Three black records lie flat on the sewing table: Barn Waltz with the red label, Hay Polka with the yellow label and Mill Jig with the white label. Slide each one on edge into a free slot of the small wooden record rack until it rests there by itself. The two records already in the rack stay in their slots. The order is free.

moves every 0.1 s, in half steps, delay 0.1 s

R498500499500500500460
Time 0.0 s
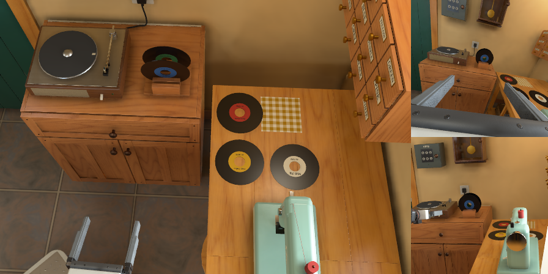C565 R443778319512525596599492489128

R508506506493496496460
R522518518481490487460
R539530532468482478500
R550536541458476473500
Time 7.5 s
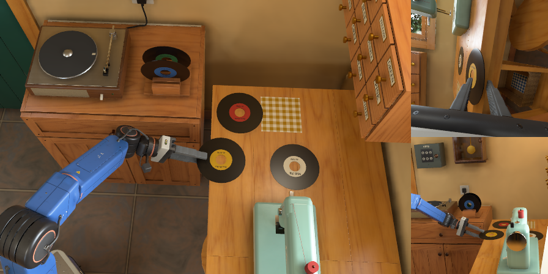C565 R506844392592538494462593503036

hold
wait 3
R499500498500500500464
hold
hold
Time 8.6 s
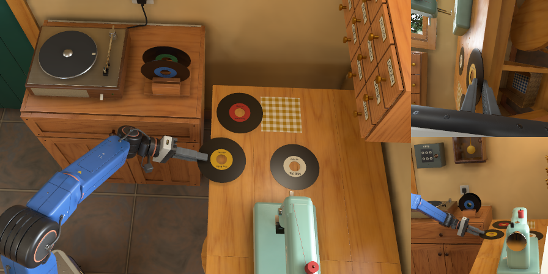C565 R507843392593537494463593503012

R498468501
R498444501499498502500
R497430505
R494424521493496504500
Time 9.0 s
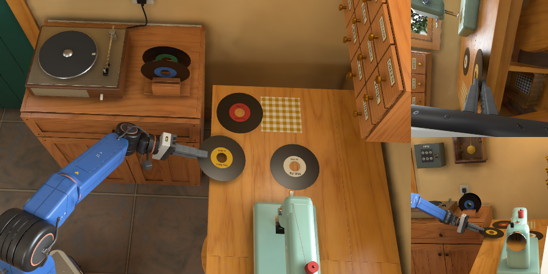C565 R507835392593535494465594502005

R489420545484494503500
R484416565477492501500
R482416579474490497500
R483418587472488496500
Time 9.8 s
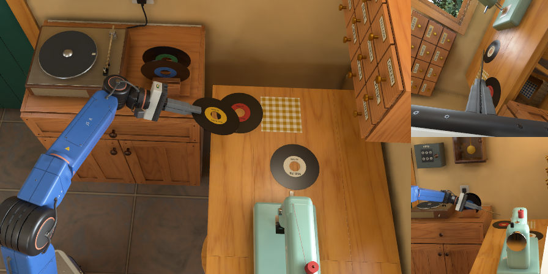C565 R501802420594533494467589468001

R481420589469488493500
R481422589467488493500
R480426592465486494500
R481430589462486493500
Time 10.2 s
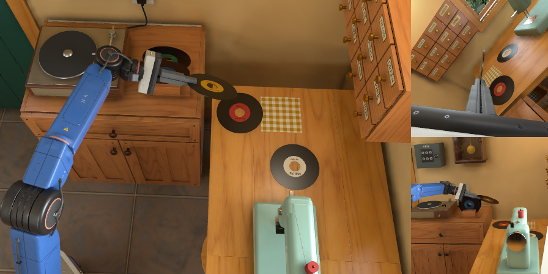C565 R498786439596529495473580446001

R483438582460488491500
R484448576460488491500
R486458569462488491500
R485466561462490491500
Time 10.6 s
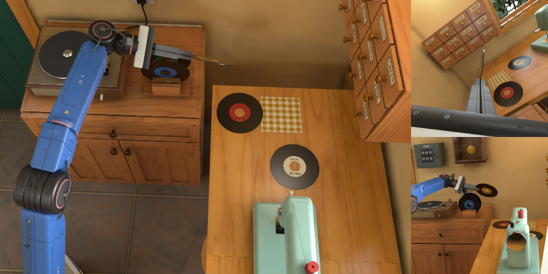C565 R494775455597525496481562424001

R485478555460492491500
R485486548460492491500
R484492545460492491500
R474496546460492493500
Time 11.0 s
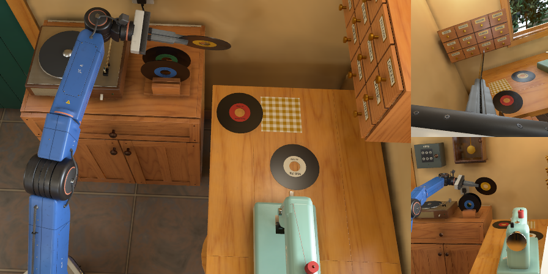C565 R491770467598519496488539409001

R462504545459492496500
R443512540465492500500
R424520532474492504500
R409528524486494508500
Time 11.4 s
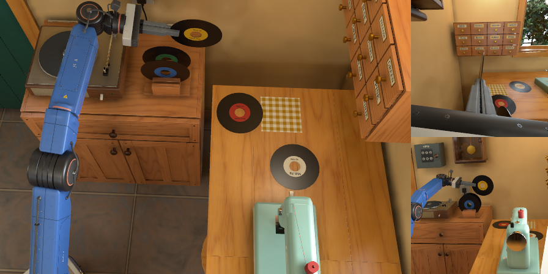C565 R483772476598517497494514401001

R405534512493496512500
R407536505498498515500
R406534501500498515500
R407536503502500514500
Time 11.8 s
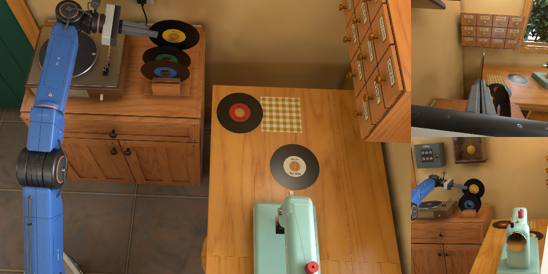C565 R464779479597525498496509400001

R405536504503500516500
R413534503501500516500
R425526502500498513500
R449520499500498508500
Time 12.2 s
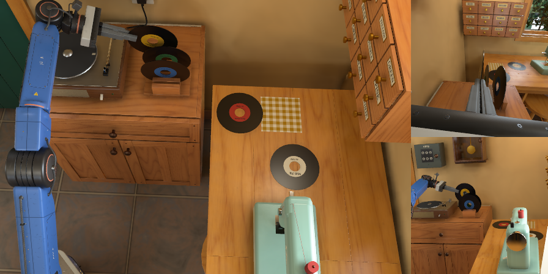C565 R446786481594535499496509401001

R474508497501500504500
hold
hold
hold
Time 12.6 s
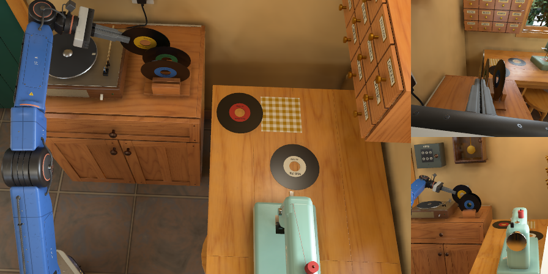C565 R441788481593537500496509401001

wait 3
R503500495
hold
R503498495
hold
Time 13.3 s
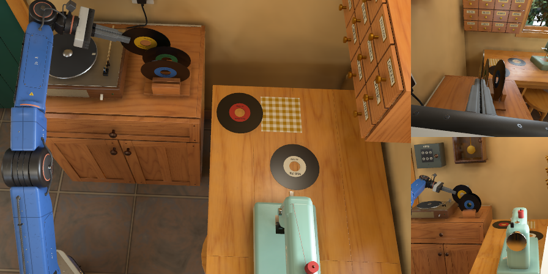C565 R441788481593537500496509401001

hold
R506502498501500502500
R515506500501500504500
R523512499500500506500
R527516498500500506500
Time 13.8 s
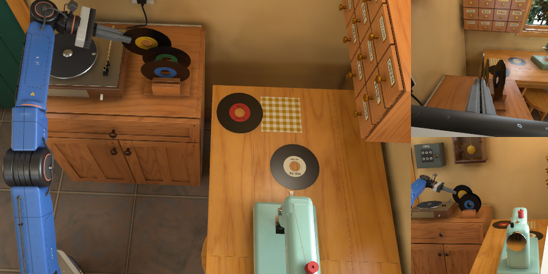C565 R442788481592538500496510401001

R530520497500500506500
R535524498502500506500
R541526496502500506500
R544526495500500508500
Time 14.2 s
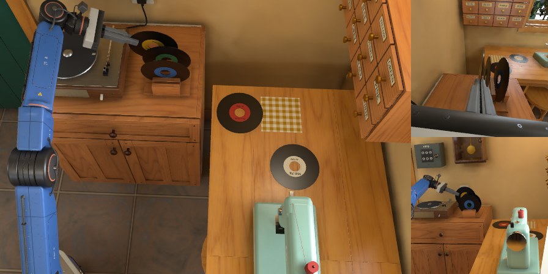C565 R448792481591542500495509401001

R541526496500498508500
R535528498500498508500
R524530497500498508500
R512528498
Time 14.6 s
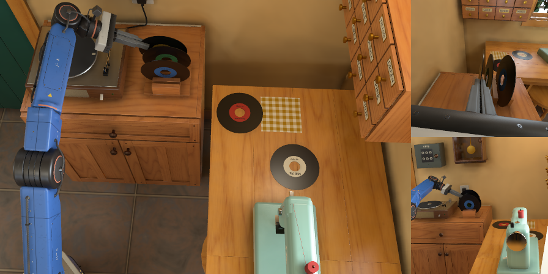C565 R457798481588547500495509401001

R503516497501500504500
hold
hold
hold
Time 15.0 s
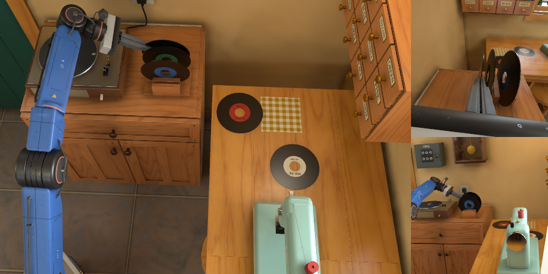C565 R458802481587550500495510401001

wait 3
R498500499
hold
R497500497
R499498496
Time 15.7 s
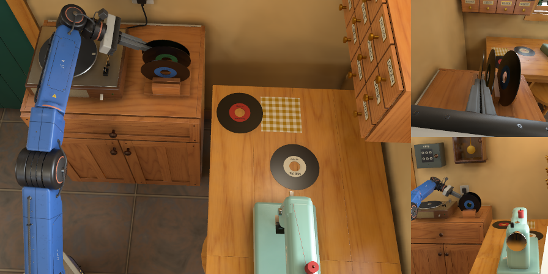C565 R458802481587550501495510401001

hold
hold
R499502496
R499506496
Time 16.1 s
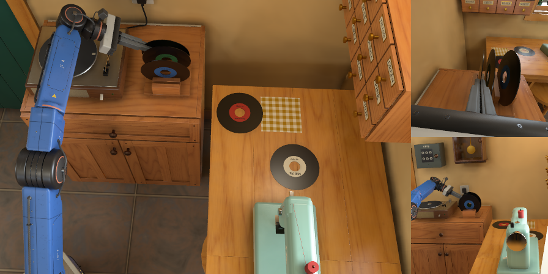C565 R458802481587550500495510401001

hold
hold
hold
R501504498499500502512
hold
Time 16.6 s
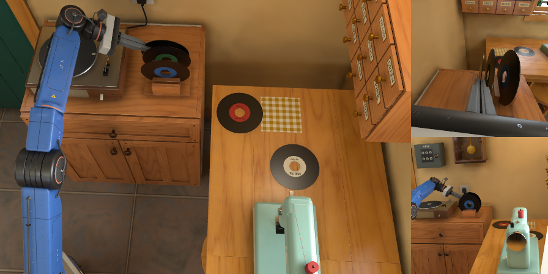C565 R458802481587549501495510401001

hold
hold
hold
hold
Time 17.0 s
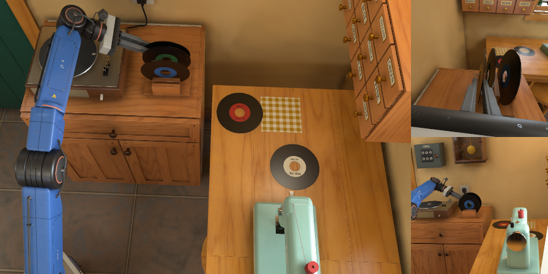C565 R458803481587550500495509401013

R494496495
R485492492
R466478492
R446464494
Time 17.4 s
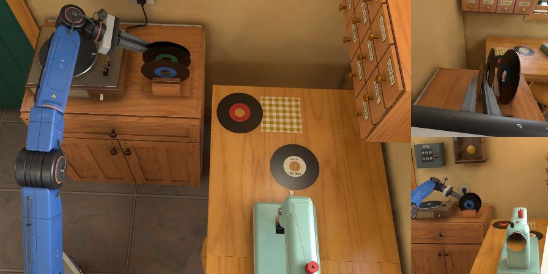C565 R457802481586550500495509401013

R434458497
R438462496
R456472494
R478484496
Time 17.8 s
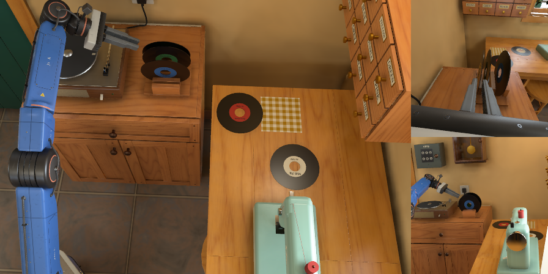C565 R445795480586551500495509401013

R497496497
hold
hold
R513480481506504500523
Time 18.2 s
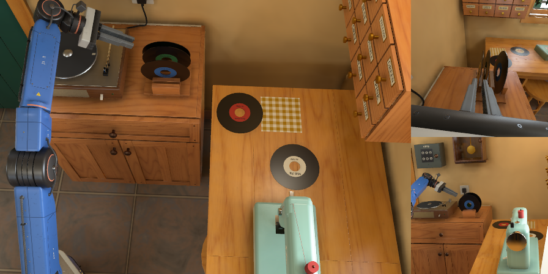C565 R443793480586550500495509401013

R529462464511508501500
R548444444517512501500
R560446438520514502500
R573448430521516502500
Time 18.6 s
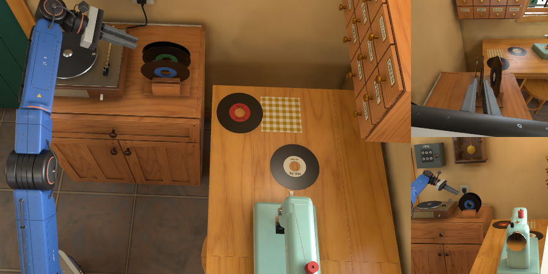C565 R448787475586551499490515402024

R580460427523518501500
R584474426524518503500
R588484425524518503500
R590492426524518503500
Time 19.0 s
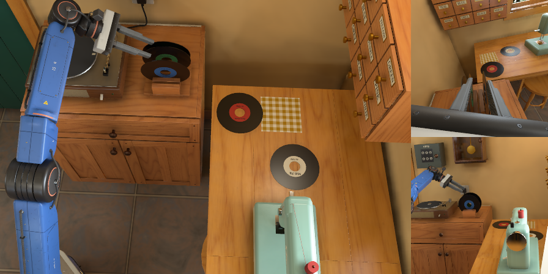C565 R463778461585552497478530407036

R591502428523518501500
R592510432524518503500
R592516432524518503500
R593518434524518503500
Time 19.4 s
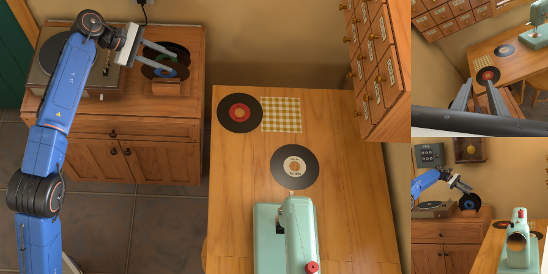C565 R482778447584554495467545417036

R593522434523516501500
R593528436521516502500
R591530437521516502500
R591534441521516502500
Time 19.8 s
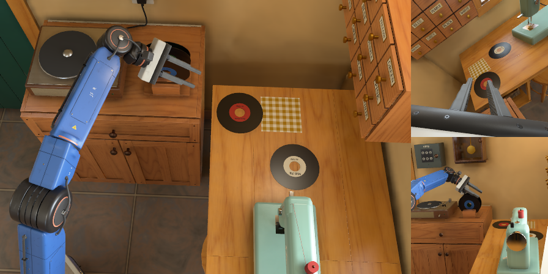C565 R501783434583556495457557430036

R591536441521516502500
R591540441520516502500
R589540442520516502500
R589542443521516502500
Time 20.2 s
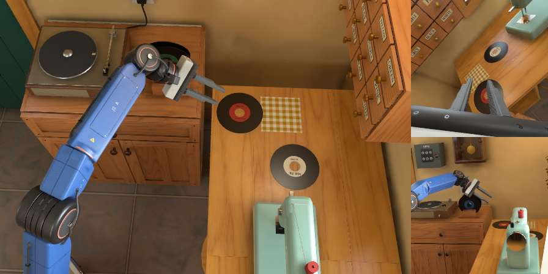C565 R520790422581558494448565444036

R590544445521516502500
R590548445520516502500
R588548446520514502500
R588548446520514502500
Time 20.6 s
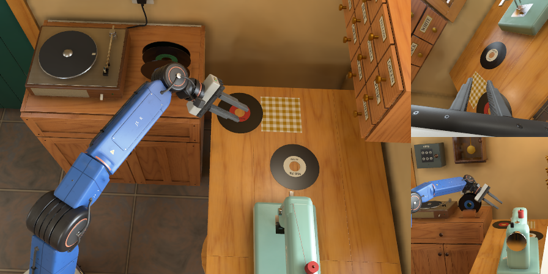C565 R538799411579561493442571461036

R586548447519514500500
R587550448519514500500
R587550448519514500500
R589552448520516502500
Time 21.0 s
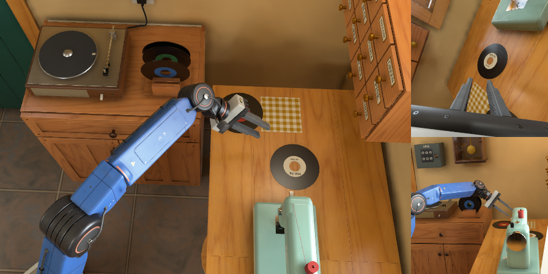C565 R556809400578563494438575477036

R587552450520516502500
R585550449519514500500
R582550452519514500500
R569542458515512502500
